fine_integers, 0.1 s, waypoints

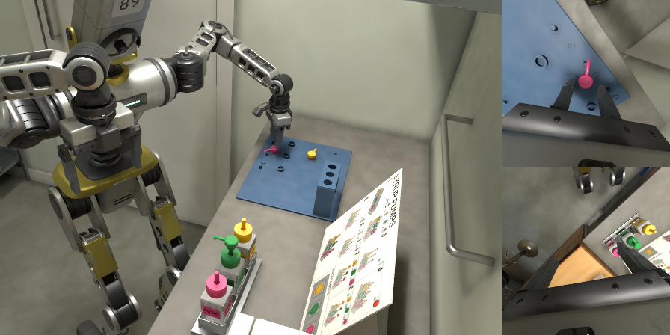R 364 -175 404, 0 0 -100, 0 100 0, 110. L 122 530 61, 0 0 -100, -92 40 0, 42. Base. Camera 1006 -431 920, -58 55 -60, 67 74 5
36371,-17536,40403,-4,-31416,-4,11000,12154,53019,6079,-17186,26264,-56,4232,0,0,0

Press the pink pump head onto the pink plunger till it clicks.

36366,-17498,40401,-1,-31419,0,11000,12185,52984,6108,-17200,26251,-38,4232,-46,4,-4
